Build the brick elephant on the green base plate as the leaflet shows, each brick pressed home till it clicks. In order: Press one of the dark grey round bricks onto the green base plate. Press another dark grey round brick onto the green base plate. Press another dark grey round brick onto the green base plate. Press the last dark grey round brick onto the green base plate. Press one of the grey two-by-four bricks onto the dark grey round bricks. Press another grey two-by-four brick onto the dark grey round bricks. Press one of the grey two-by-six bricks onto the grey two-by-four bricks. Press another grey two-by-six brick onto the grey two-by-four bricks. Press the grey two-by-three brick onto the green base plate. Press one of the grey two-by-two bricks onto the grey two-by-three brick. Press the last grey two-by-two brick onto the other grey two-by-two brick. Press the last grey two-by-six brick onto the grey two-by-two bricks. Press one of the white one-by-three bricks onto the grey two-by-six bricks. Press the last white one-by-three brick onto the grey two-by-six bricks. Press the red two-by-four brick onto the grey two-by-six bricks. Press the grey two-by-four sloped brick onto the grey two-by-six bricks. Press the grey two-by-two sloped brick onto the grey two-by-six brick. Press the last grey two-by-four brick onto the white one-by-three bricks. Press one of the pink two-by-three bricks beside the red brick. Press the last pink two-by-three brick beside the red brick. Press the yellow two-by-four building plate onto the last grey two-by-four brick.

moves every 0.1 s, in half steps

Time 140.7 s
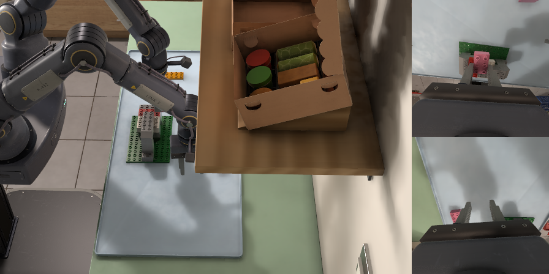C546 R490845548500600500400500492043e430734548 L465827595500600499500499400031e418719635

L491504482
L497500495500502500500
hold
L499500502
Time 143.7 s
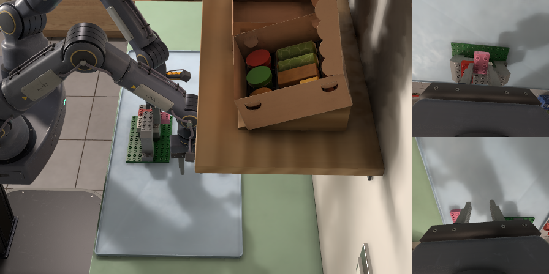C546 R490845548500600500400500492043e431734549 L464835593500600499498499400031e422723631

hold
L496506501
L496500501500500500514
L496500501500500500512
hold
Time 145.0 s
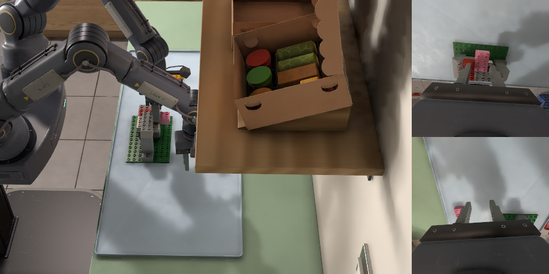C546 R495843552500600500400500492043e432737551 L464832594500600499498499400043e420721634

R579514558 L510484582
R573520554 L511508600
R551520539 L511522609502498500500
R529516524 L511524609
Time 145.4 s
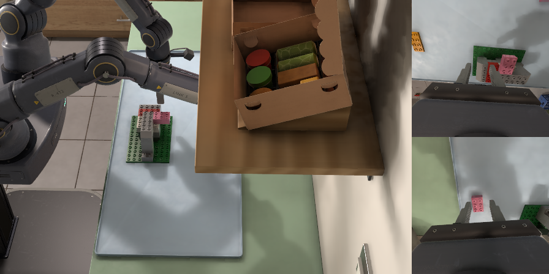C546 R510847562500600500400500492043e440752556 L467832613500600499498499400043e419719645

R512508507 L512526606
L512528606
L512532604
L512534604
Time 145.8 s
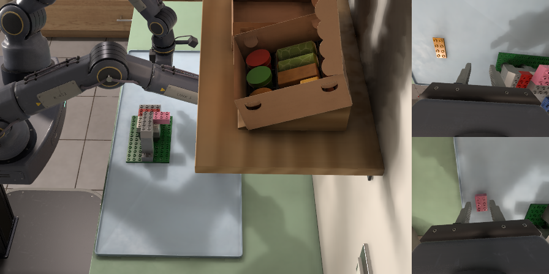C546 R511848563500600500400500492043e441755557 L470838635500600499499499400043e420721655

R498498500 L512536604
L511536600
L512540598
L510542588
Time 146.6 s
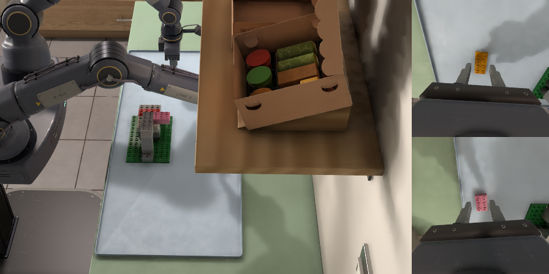C546 R511848564500600500400500492043e441754557 L474852665500600499499499400043e426731671

hold
hold
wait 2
L499496496
hold
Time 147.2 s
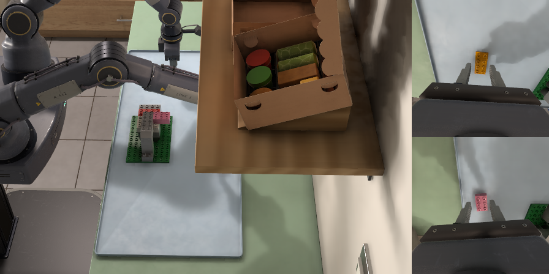C546 R511848564500600500400500492043e441754557 L474852665500600500500500400043e426730670

R497500497
hold
R498498499
hold
hold
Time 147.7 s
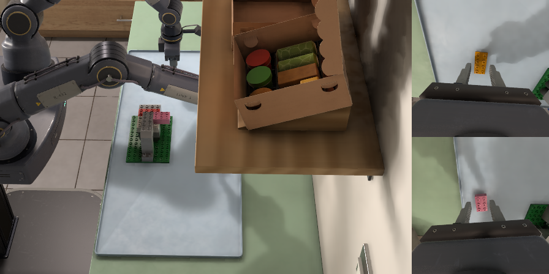C546 R511848563500600500400500492043e441754557 L474851665500600500500500400043e426730670

hold
hold
hold
L500498498
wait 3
R496510499
R495524497
R495532497
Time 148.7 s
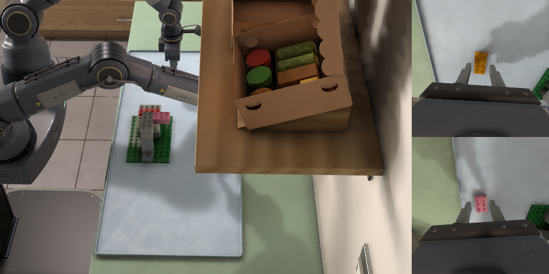C546 R511850563500600500400500492043e441755557 L474851665500600500500500400043e426730670

R496530499
R498524500
R498518499
hold
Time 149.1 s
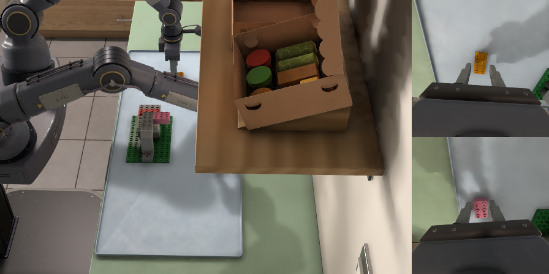C546 R511856563500600500400500492043e442759557 L474851665500600500500500400043e426730670

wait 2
R498498499500500500460
R498498499500500500460
R498498499500500500460
hold
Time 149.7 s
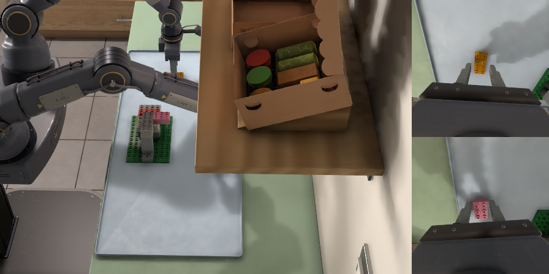C546 R511856563500600500400500492040e442759557 L474851665500600500500500400043e426730670

R498498500500500500460
hold
R498500500
hold
R498500499
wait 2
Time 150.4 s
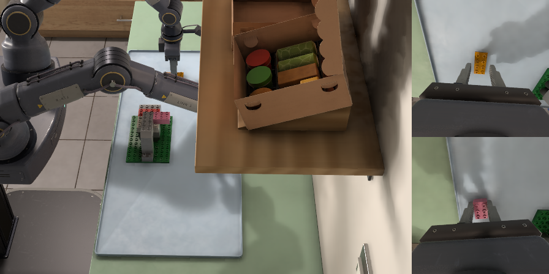C546 R511856563500600500400500492031e442759557 L474851665500600500500500400043e426730670

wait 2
R498488499
R494474500500496500500
R476446510500484500500
R452428522500468500500
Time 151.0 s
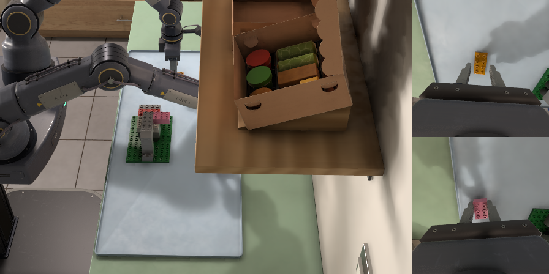C546 R509851564500600500401500487031e440754557 L474851665500600500500500400043e426730670

R430420534500454500500
R417426540500444500500
R410432543500438500500
R408438544499436502500
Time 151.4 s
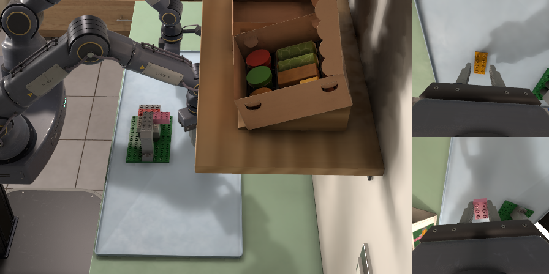C546 R494836572501600500412501452031e429734558 L474851665500600500500500400043e426730670

R408444544499438502500
R408448544500438502500
R410454543500438500500
R410458543500438500500
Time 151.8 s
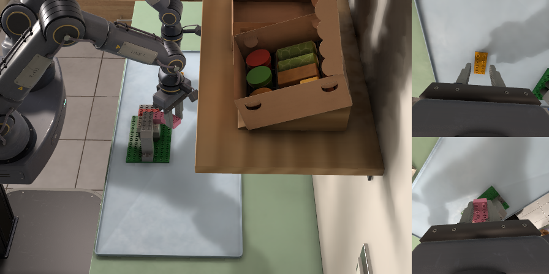C546 R475826581501600500442500419031e416720556 L474851665500600500500500400043e426730670

R410466543500438502500
R410476543499438502500
R412500543498440500500
R421522539500446500500
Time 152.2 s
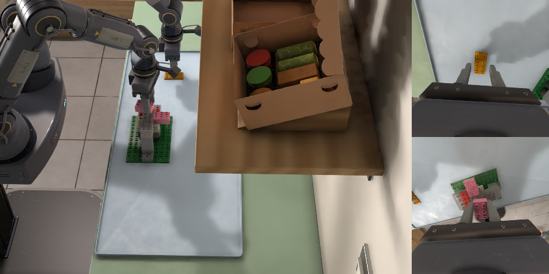C546 R457821590501600499482500402031e407713554 L474851665500600500500500400043e426730670

R450534523500466502500
R476532510500484502500
R494520501
hold
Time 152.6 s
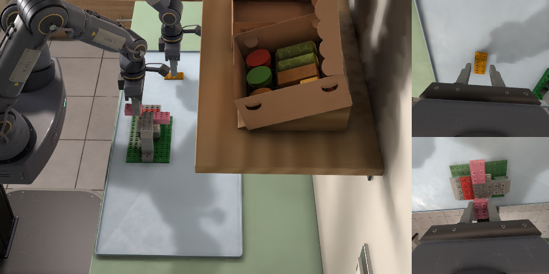C546 R451828593500600499498499400031e408714556 L474851665500600500500500400043e426730670

hold
R498498499
hold
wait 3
R498506499 L498510499
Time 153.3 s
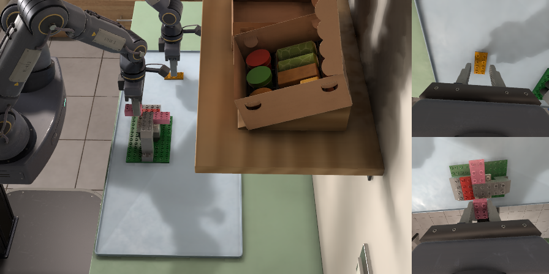C546 R451828593500600500498500400031e408714556 L474852665500600500500500400043e426730670

R496514499 L495520497
R498520499 L496524499
R500522498 L498520499
R501520498 L500518498
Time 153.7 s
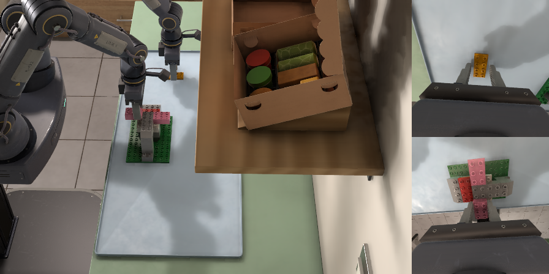C546 R450831593500600500498500400031e410715557 L473856665500600500500500400043e428733670

R501516498 L498516499500500500460
R500510498 L498508499500500500460
L498502500500500500460
R500502498
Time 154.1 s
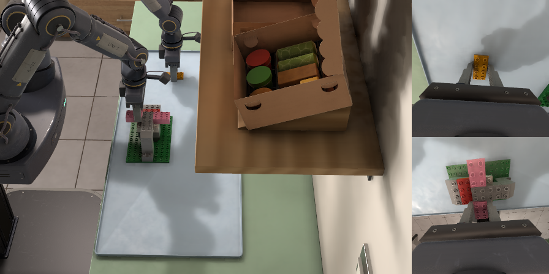C546 R451834593500600500498500400031e412717558 L474858665500600500500500400031e429735670

R500504498 L498498499500500500464
R500508498
R498510499
R498512499
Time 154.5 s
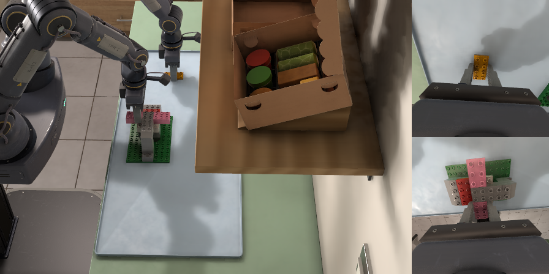C546 R451835593500600500498500400031e412717559 L473858665500600500500500400031e429735670

R498514499 L500500498
hold
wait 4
R498506499
R498500499500500500514
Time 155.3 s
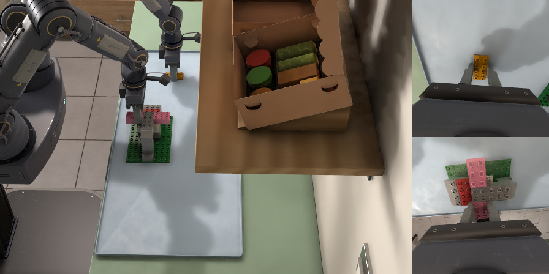C546 R451835593500600500498500400031e412717559 L474858665500600500500500400031e430735670

R498498499500500500512
hold
hold
R498496499 L498498500
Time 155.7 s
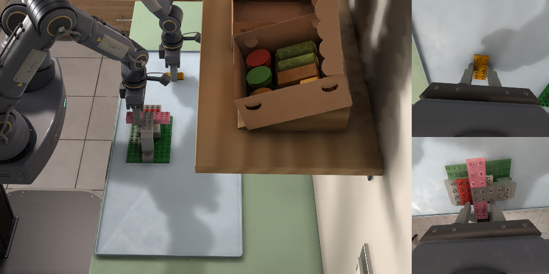C546 R451835593500600500498500400045e412717559 L474858665500600500500500400031e429735670

R498488499 L498488500
R497476497 L497476495500504500500
R498462478 L491454471500516500500
R498456453 L486442446500530498500
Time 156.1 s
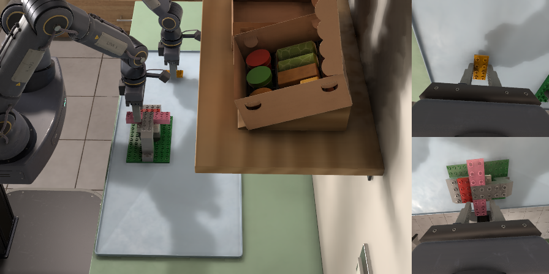C546 R451831592500600500498500400043e410715556 L473854663500600499495499400031e427731669

R501466423 L482440422500542500500
R501484405500500500540 L481448408500552500500
R502500394500500500540 L479454402500554500500
R502508392500500500540 L479456400500556500500
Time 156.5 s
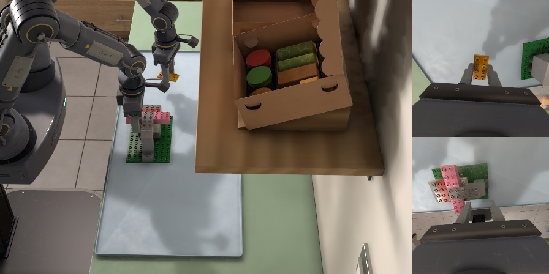C546 R451827574500600500498500400043e406711544 L470843646500600499463500407031e422724664

R502512392500500500540 L476458399500558500500e490484476
R501516397500500500540 L477462401500556500500e494490477
R501520399500500498539 L478464398500556500500
R499526407 L478464398500558500500
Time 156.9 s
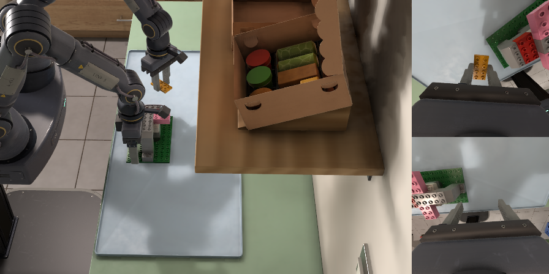C546 R452830553500600500498500400083e404712533 L465835625500600500429500429031e420721658

R500526434 L476468399500558500500
R501522463 L477470401500556500500
R500512485 L476472399500556500500
L479476400500556500500
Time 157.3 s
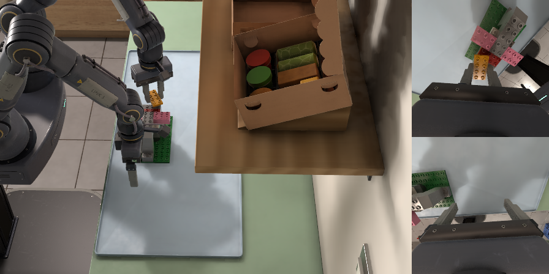C546 R452835543500600500498500400110e406714529 L462829607500600500409500459031e421721650

L477484403498556500500
L479494410498552500500
L486506437500536500500
L491514463500520500500
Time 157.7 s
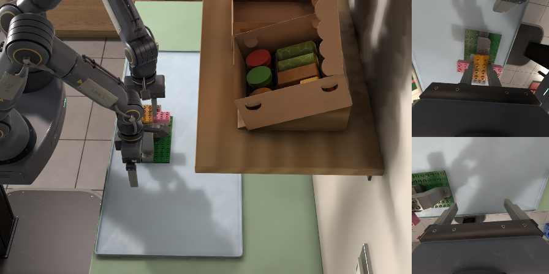C546 R453835543501600500498500400110e406714529 L458827586500600500400500498031e425724642

L495512487
hold
L499500502500500498500
hold
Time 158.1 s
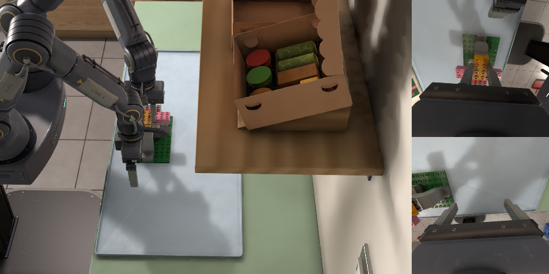C546 R453835543501600500498500400110e406714529 L457829584500600500400500501031e425725640

L498498500
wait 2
L499498502
R499500502 L499498504
hold
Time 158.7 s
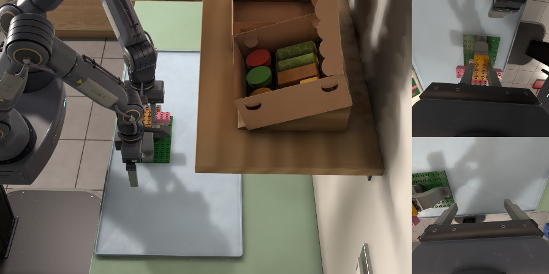C546 R453835543501600500498500400110e406714529 L457829585500600500400500501031e425725640

hold
L498500500
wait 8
L498506500
L498512500
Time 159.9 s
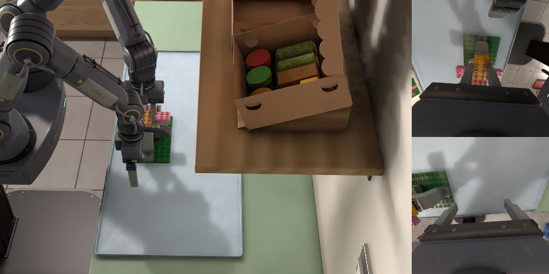C546 R453835543501600500498500400110e406714530 L457830585500600500400500501031e425725640

L498510500500502500500
L498506500
hold
L498504500
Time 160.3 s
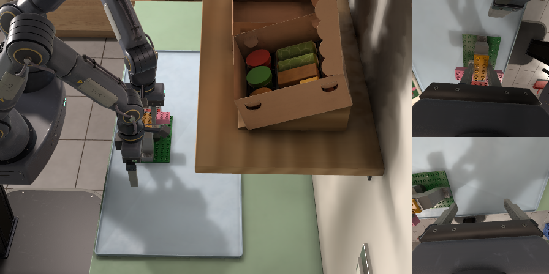C546 R453835543501600500498500400110e406714530 L457831585500600500400500502031e426726640

L498506500
L498510500
L498516500
L498520500
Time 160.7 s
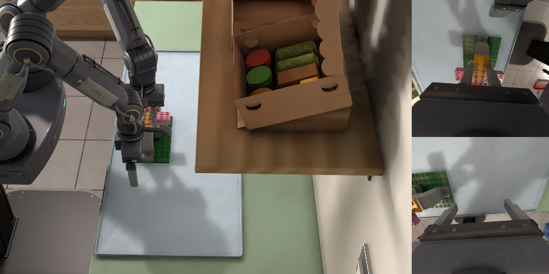C546 R452835543501600500498500400110e406714530 L457832585500600500400500502031e427726639

L498522500
L498516500
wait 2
L498508500
L498500500500500502515
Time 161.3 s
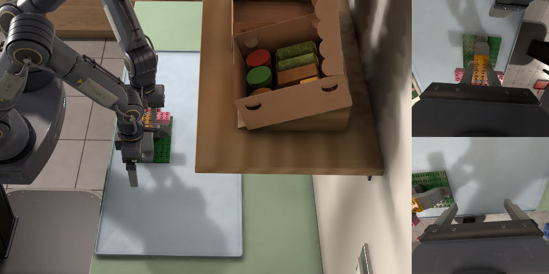C546 R452835543501600500498500400110e407714530 L457833585500600500400500502031e427727639

L498498500500500502512
hold
L496498501
hold
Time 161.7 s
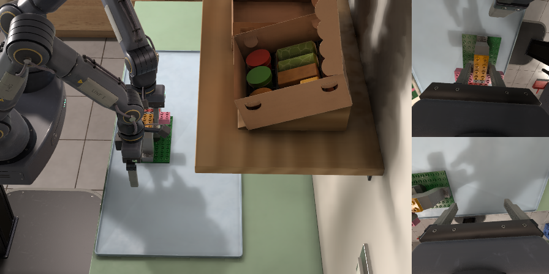C546 R453835543501600500498500400110e406714530 L457833584499600500400499502043e427727639

hold
L498496500
L498488500
L498474507
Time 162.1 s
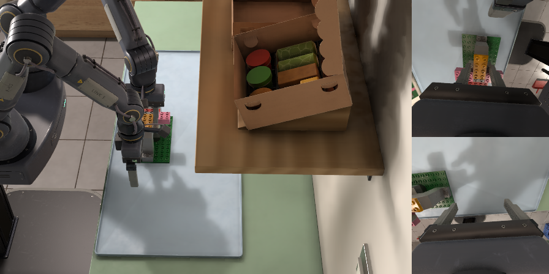C546 R453835543501600500498500400110e406714530 L457831584499600500400499502043e427726639

L496460532
L493456564
L490464591
L489476610500500500540
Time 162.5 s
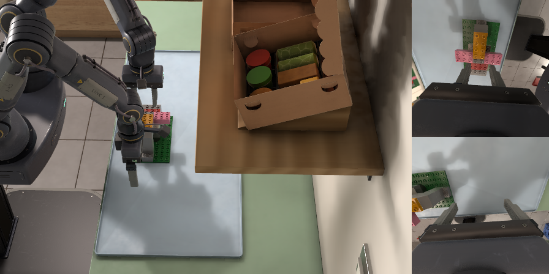C546 R453835543501600500498500400110e406714530 L456824598500600500400500502043e421721649

L486486617500500500540
L486490615500500500540
R498498500 L486492615500500500540
L489494612500500500540
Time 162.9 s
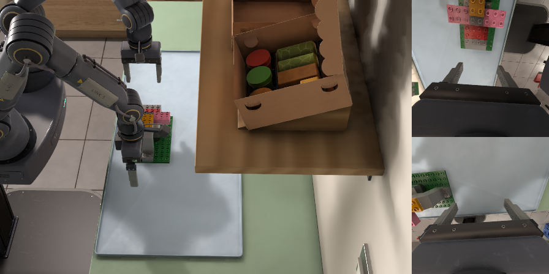C546 R453835543501600500498500400110e406714530 L454822619500600499400500502080e411715664

L488496615500500500530
L487498613
L487502613
L489506604
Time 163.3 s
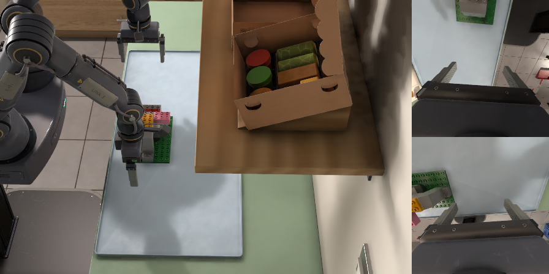C546 R452835543501600500498500400110e406714529 L451822645500600499400500502110e401713675

L491508579
L495508545
L497506519
hold
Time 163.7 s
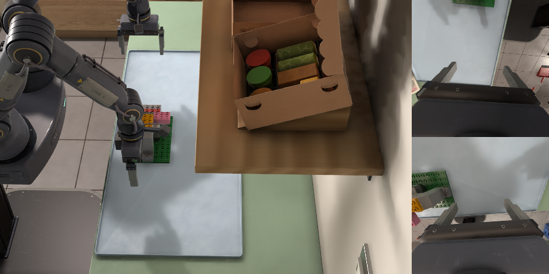C546 R453835543501600500498500400110e406714530 L451824653500600499400500503110e397713678

hold
hold
hold
hold
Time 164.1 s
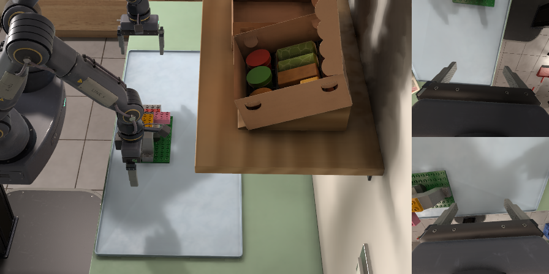C546 R453835543501600500498500400110e406714530 L450824653500600499400500502110e397713678

L498500499
hold
hold
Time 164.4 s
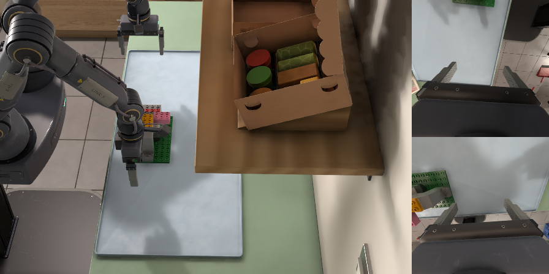C546 R453835543501600500498500400110e406714530 L450824653500600499400500502110e397713678

hold
hold
hold
hold
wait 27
done
